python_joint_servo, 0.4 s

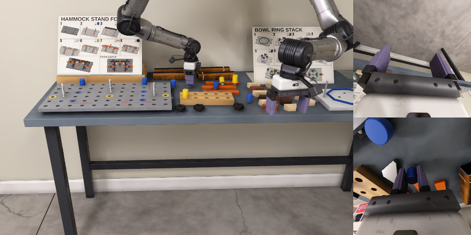R joints -39 26 -83 95 -38 -69 32, -236 -81 41, 0 0 -100, -91 41 0, 24. L joints 35 17 -61 94 38 -97 59, 446 50 180, 0 0 -100, 0 -100 0, 94. Torso joints 612. Base. Camera 1278 -462 593, -88 18 -44, 20 98 0
right.servo_j([-0.673, 0.453, -1.450, 1.651, -0.667, -1.205, 0.559])
right.gripper.move(0.024)
left.servo_j([0.608, 0.301, -1.062, 1.637, 0.671, -1.689, 1.031])
left.gripper.move(0.094)
torso.move(0.612)
base.move(0.000, 0.000, 0.000)

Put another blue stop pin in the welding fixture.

right.servo_j([-0.715, 0.603, -1.500, 1.896, -0.698, -1.316, 0.478])
right.gripper.move(0.001)
left.servo_j([0.608, 0.300, -1.062, 1.634, 0.670, -1.686, 1.030])
torso.move(0.613)
